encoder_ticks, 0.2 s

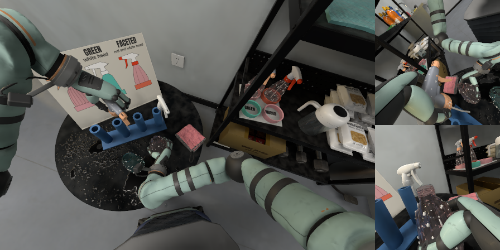R joints 68 15 -89 89 105 137 -48, 524 22 67, 79 35 -50, 41 -91 0, 61, tips 13 4 105, 17 75 106, 3 79 105. L joints 72 39 -13 104 129 -128 7, 564 113 297, 0 1 -100, 12 99 1, 27, tips 13 -19 104, 18 -58 105, 3 -58 105. Torso joints 11. Base. Head -12 34. Camera 335 -17 636, 41 -17 -90, -17 -98 10
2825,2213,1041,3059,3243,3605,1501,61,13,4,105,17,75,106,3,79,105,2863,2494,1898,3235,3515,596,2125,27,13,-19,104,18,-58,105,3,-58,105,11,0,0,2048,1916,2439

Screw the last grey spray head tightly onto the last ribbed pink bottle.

2825,2214,1041,3060,3245,3602,1502,46,15,30,102,17,57,104,4,68,105,2853,2438,1864,3314,3378,660,2249,12,15,-46,95,17,-40,99,4,-47,101,11,0,0,2048,1916,2439
